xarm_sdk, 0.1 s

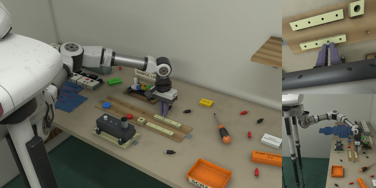R 787 -169 50, -2 -1 -100, 13 99 -1, 8. Camera -229 -677 892, 72 44 -55, 49 -87 -6
arm.set_servo_cartesian([786.5, -168.6, 50.5, -179.6, -0.8, 172.2])
arm.set_gripper_position(60)

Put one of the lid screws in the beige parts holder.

arm.set_servo_cartesian([785.9, -169.7, 45.5, -179.6, -0.8, 172.2])
arm.set_gripper_position(42)
